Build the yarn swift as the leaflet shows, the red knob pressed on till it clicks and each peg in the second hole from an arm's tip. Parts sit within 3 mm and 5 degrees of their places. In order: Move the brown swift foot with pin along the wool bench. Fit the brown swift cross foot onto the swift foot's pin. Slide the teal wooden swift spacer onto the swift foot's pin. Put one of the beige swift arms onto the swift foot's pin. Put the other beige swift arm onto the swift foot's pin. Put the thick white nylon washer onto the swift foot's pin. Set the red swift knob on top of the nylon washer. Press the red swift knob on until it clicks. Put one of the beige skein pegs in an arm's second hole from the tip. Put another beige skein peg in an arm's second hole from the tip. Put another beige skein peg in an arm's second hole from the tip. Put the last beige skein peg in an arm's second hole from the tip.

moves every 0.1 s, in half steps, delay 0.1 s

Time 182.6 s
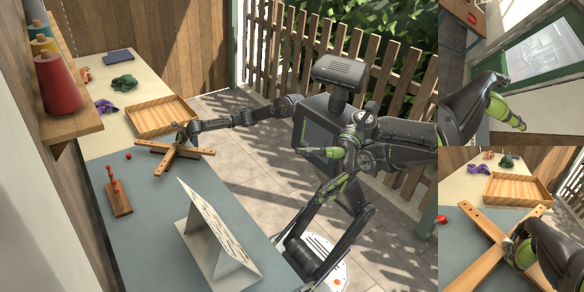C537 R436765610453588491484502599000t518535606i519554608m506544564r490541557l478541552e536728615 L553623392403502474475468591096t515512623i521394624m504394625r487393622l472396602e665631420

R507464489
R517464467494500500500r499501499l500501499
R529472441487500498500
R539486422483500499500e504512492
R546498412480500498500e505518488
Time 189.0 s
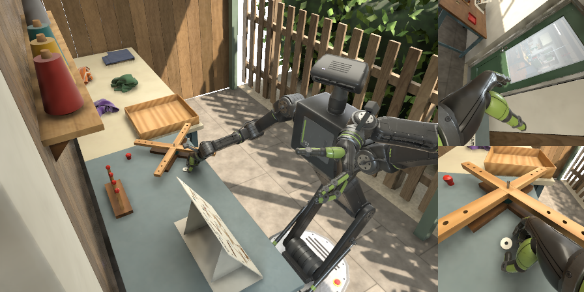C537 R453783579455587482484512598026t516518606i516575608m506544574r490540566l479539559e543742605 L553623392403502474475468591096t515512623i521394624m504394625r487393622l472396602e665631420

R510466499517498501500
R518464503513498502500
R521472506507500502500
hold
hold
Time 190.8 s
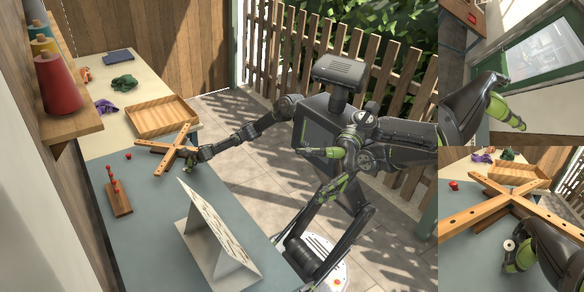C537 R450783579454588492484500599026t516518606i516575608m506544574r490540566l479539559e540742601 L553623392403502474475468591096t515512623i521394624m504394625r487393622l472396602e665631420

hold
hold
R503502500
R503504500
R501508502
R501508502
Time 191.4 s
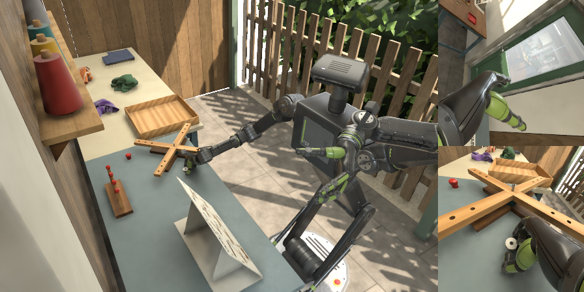C537 R450785579454588493484500599026t516518606i516575608m506544574r490540566l479539559e539742600 L553623392403502474475468591096t515512623i521394624m504394625r487393622l472396602e665631420

R503508500
R503508500
R501502502
hold
hold
hold
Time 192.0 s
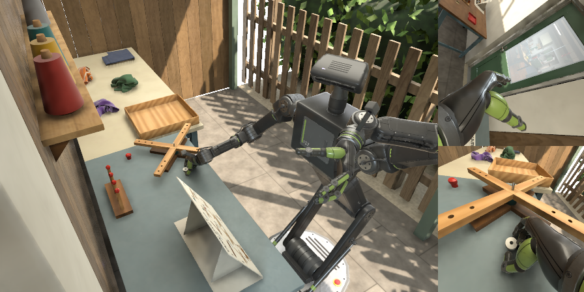C537 R450786579454588493484500599026t517518606i516575607m506544574r490540566l479539559e540742600 L553623392403502474475468591096t515512623i521394624m504394625r487393622l472396602e665631420

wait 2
Rt500504500i500497501
Rt500505500i500495501
R502504499
Ri500495500
Ri501495500
Ri501495500
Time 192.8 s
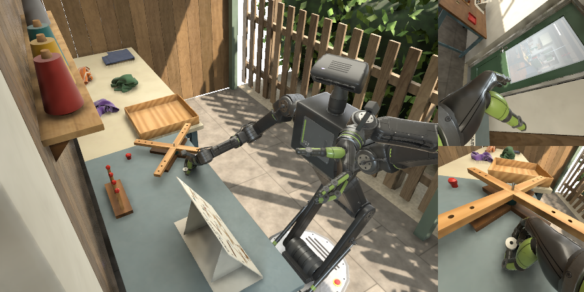C537 R450786579453588493484500599019t517523606i517570608m506544574r490540566l479539559e540742600 L553623392403502474475468591096t515512623i521394624m504394625r487393622l472396602e665631420

R501504502t500503500i500495500
R501506502t500504500i500495500
Rt500503500i500498500
Rt500501499i501498499m500500499
Rt500503499i501496498m500500497r500500497l500500497
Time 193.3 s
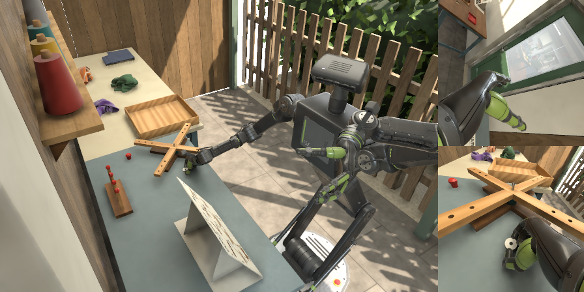C537 R450786579453588493484500599014t517525606i518565608m506544574r490540566l479539559e540742600 L553623392403502474475468591096t515512623i521394624m504394625r487393622l472396602e665631420

hold
Rt499503499m500500497r500500497l501500497
Ri500495499m500500497r500500497l501501498
hold
R501502502m500500497r500500497l500500498
R501500502m500500497l500500498
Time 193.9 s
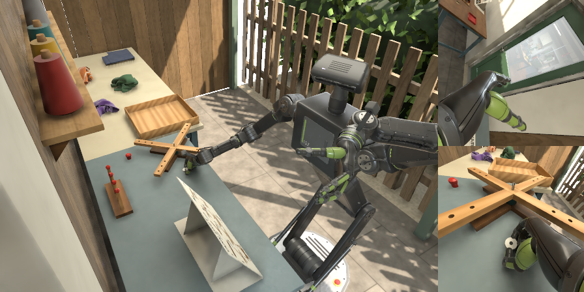C537 R450786579453588493484500599013t518526606i518565608m506544569r490540561l479540555e540743600 L553623392403502474475468591096t515512623i521394624m504394625r487393622l472396602e665631420

R501496502
R501490502t500501499i501496498m500501498r500501499l500501499
R500482503
R498468504m500500501r500502500l500500501
R496452508t499501499
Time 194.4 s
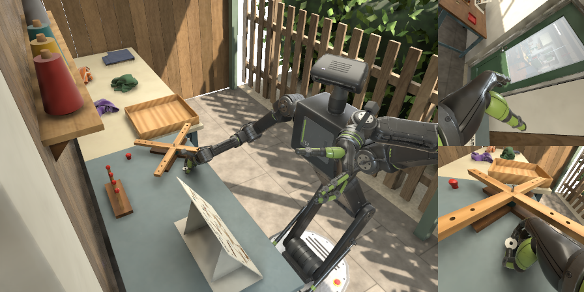C537 R450784579454588493484500599014t518526607i518565608m506545565r490540559l478541553e539742600 L553623392403502474475468591096t515512623i521394624m504394625r487393622l472396602e665631420

R490438519m500499502r500501501
R483426533
R475426548e479462531
R468434561e479458534
R461456575e486462530
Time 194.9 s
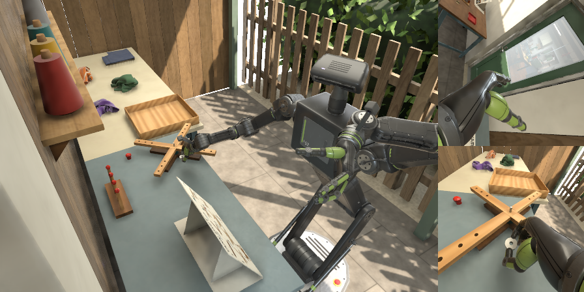C537 R446766586454588493484500599013t517526606i518565608m506543568r490542560l478540554e536736606 L553623392403502474475468591096t515512623i521394624m504394625r487393622l472396602e665631420

R457478583498500501500e489468525
R457486583e488472520
R461490578e489476515
R474506556e492486506
R486524530t500502499
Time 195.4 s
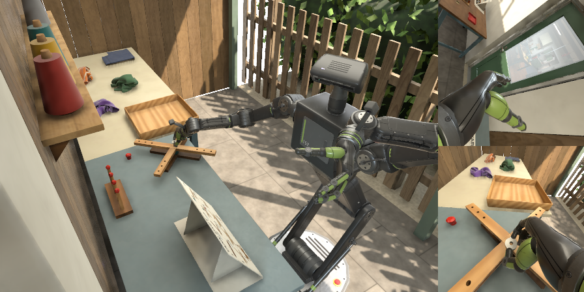C537 R435759605454588492484501599013t517526606i518565608m506543568r490542560l478540554e532727612 L553623392403502474475468591096t515512623i521394624m504394625r487393622l472396602e665631420

R496524511t500501499m500501499r500500499
hold
R503502500m500500501r499500500
Rr500500501
hold
hold
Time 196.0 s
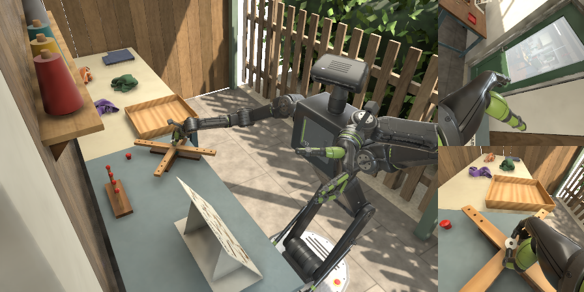C537 R432762611453588492484500599013t517526606i518565608m506544568r490542560l478540554e532727612 L553623392403502474475468591096t515512623i521394624m504394625r487393622l472396602e665631420

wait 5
R503500497
hold
hold
hold
R504502499501500502500
R507504499504500502500
R506506500
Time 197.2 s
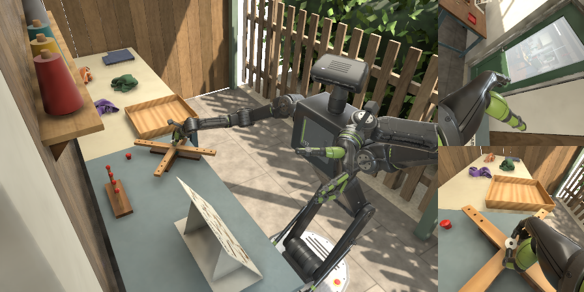C537 R432762611453588492484500599013t517526606i518565608m506544568r490542560l478540554e532728612 L553623392403502474475468591096t515512623i521394624m504394625r487393622l472396602e665631420

R504506502
R503504503
R501504502
R501504502
R501504502
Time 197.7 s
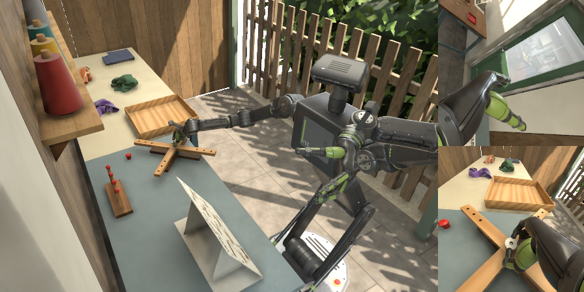C537 R432763611453588494484499599013t517526606i518565608m506544568r490542560l478540554e533728612 L553623392403502474475468591096t515512623i521394624m504394625r487393622l472396602e665631420

R503504503
R503506500
R503506500
R502508499
R502512499
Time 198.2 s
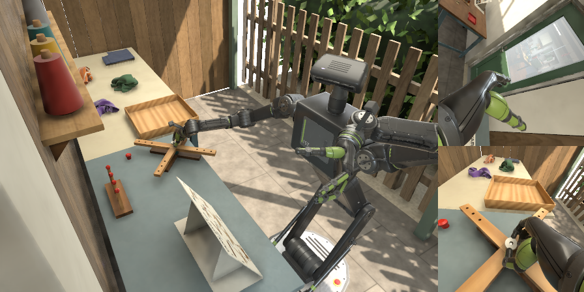C537 R432765612453588494484498599013t517526606i518565608m506544568r490542560l478540554e533728612 L553623392403502474475468591096t515512623i521394624m504394625r487393622l472396602e665631420

R503512497
R503510497
R503510497m500500499
R503510497t499502500r500500499
R503510497i500495498m500500498l501500499
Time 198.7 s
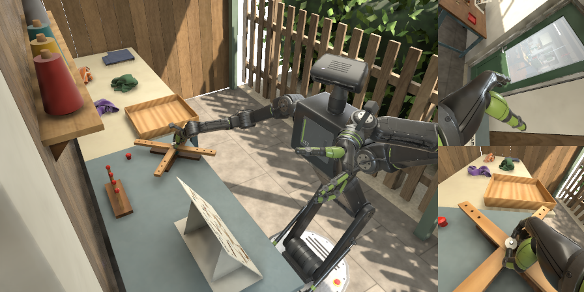C537 R432768612453588494484499599013t517526606i518565608m506544568r490542560l478540554e533729611 L553623392403502474475468591096t515512623i521394624m504394625r487393622l472396602e665631420

R502510499t499502499r499500498
R502508499i501494498m500501498l500501498
R503506497r500501498
R503506497
R503506497
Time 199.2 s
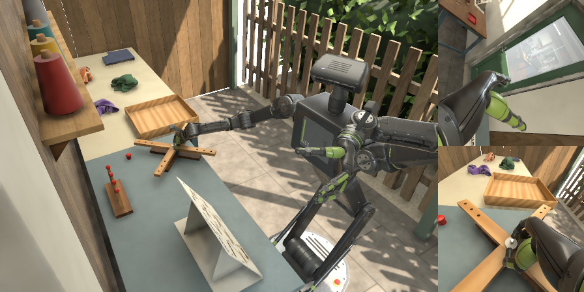C537 R432770612453588494484499599013t517527606i518566608m506545565r490542558l478541553e534730611 L553623392403502474475468591096t515512623i521394624m504394625r487393622l472396602e665631420

hold
R502500499
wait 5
Rt500501500i501497499
Rt500500501i500499500
Rt500498500i500502500
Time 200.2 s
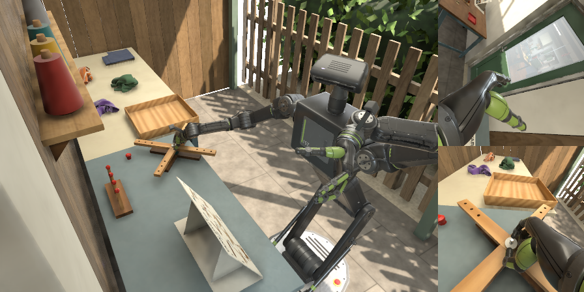C537 R432770612453588494484499599013t517527606i518566608m506545565r490542557l478541552e534730610 L553623392403502474475468591096t515512623i521394624m504394625r487393622l472396602e665631420

Rt499495501i499504500
Rt499491500i499510499m500499502r500500502l500500502
Rt497490501i499510499m500499505r500500503l500500503
Rt497491500i499506499m500499507r500500504l501498505
Rt498494499i500501500m500500506r500498505
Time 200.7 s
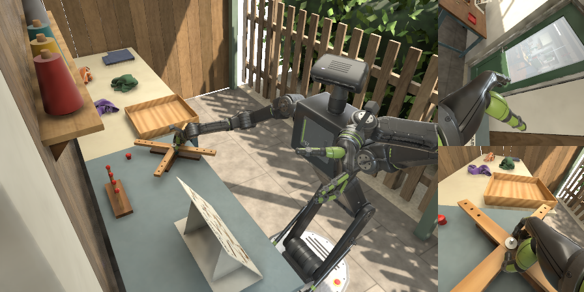C537 R432769612453588494484499599027t516518607i517576608m506544569r490542560l478541554e534730610 L553623392403502474475468591096t515512623i521394624m504394625r487393622l472396602e665631420

R504490499i500499500l500499502
R507466499i500499500m500500502r500498503l500500502
R507446502t501502499r500500502
R507446502t502503499r500500502
R507462502t501503499l500500501
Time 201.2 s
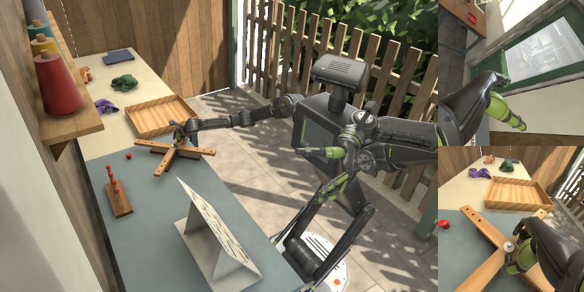C537 R433761612453588494484499599029t515516607i516576607m506543574r490540565l479539559e534728612 L553623392403502474475468591096t515512623i521394624m504394625r487393622l472396602e665631420

R504482502
Rt500501500
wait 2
Rt500500501i499500502
Rt501496508i498507510
Rt502486515i498518516
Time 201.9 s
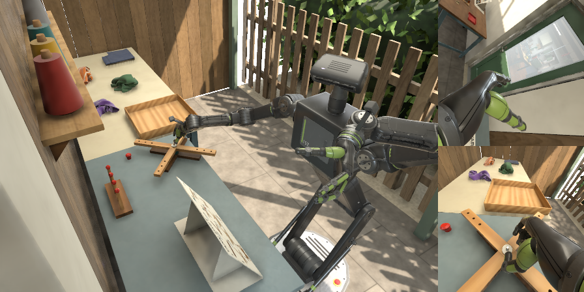C537 R434758612453588494484499599026t516518606i516576608m506543574r490540566l478539559e534727614 L553623392403502474475468591096t515512623i521394624m504394625r487393622l472396602e665631420

Rt499476515i499524513
Rt499475508i501518506
Rt499484502i502509501
Rt499493500i501504499
Rt499497500
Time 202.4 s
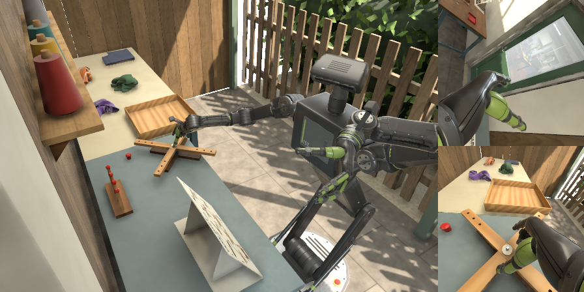C537 R434758612453588494484499599068t516491623i515603624m506543574r490540566l478539559e534727614 L553623392403502474475468591096t515512623i521394624m504394625r487393622l472396602e665631420

hold
hold
hold
hold
B502498500
B510492499
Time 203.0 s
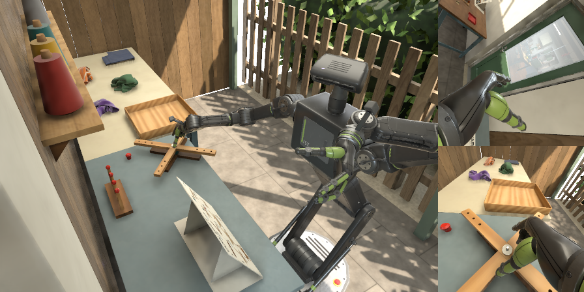C537 R434758612453588494484499599069t515488623i515601625m506543574r490540566l478539559e534727614 L553623392403502474475468591096t515512623i521394624m504394625r487393622l472396602e665631420

B520483498
B529474497
B537468495
B543463495
B546460495
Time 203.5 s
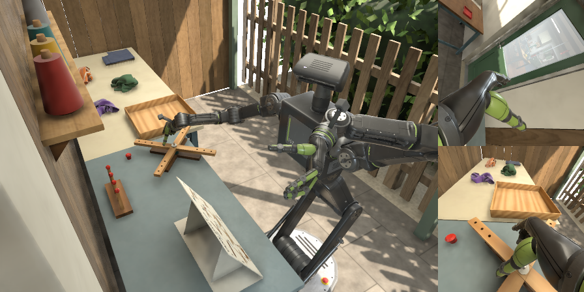C537 R419757617453588494485498599069t515488623i515601625m506543574r490540566l478539559e519727618 L536623396403502475476468592096t515512623i521394624m504394625r487393622l472396602e648630423

B546460495
B543463495
B539467495
B532472496
B523479497
